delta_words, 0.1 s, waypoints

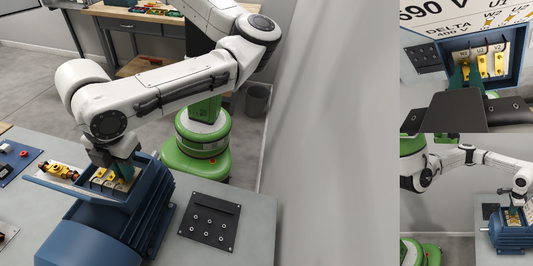R -172 405 272, 0 100 0, -95 0 30, 14. Base. Camera 664, 0 71 70, 100 0 0

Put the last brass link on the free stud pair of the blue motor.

R down 3 tipaway 0 close 14 B500500500
